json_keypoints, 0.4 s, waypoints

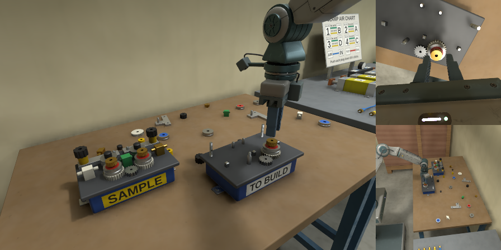R 567 247 130, 0 0 -100, 42 -91 0, 29. Base. Camera 269 639 359, 80 -43 -42, -49 -87 -5
{"arm": {"points": [568.0, 247.7, 250.4, 557.2, 269.6, 130.4, 577.6, 225.0, 130.4]}, "base": [0.0, 0.0, 0.000]}

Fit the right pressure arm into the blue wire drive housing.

{"arm": {"points": [639.0, 186.4, 266.2, 610.1, 192.0, 146.4, 661.4, 166.9, 146.5]}}
